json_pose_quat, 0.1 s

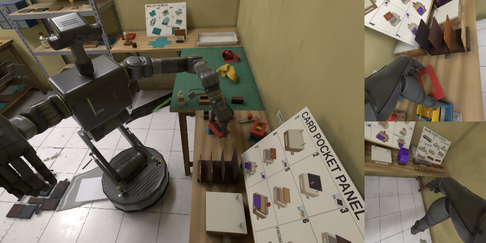R 455 -300 375, 0 0 -100, 100 0 0, 96, tips 15 -12 123, 21 106 124, 4 106 125, -13 107 122, -28 104 102. L 563 272 92, 0 0 -100, -95 30 0, 60, tips 15 4 125, 15 -96 127, 7 -45 63, -11 -42 56, -22 -42 51. Base. Camera 854 -226 710, -51 49 -71, 73 67 -7
{"right": {"position": [0.455, -0.300, 0.375], "rotation": [0.002, -0.707, -0.707, 0.001], "gripper": 0.096, "thumb": [0.015, -0.012, 0.123], "index": [0.021, 0.106, 0.124], "middle": [0.004, 0.106, 0.125], "ring": [-0.013, 0.107, 0.122], "little": [-0.028, 0.104, 0.102]}, "left": {"position": [0.563, 0.272, 0.092], "rotation": [0.000, -0.590, 0.808, -0.002], "gripper": 0.060, "thumb": [0.015, 0.004, 0.125], "index": [0.015, -0.096, 0.127], "middle": [0.007, -0.045, 0.063], "ring": [-0.011, -0.042, 0.056], "little": [-0.022, -0.042, 0.051]}, "base": [0.000, 0.000, 0.000]}

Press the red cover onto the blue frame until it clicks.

{"left": {"position": [0.555, 0.282, 0.093], "rotation": [0.000, -0.657, 0.754, -0.001], "gripper": 0.045, "thumb": [0.015, -0.007, 0.127], "index": [0.015, -0.086, 0.128], "middle": [0.007, -0.044, 0.063]}}
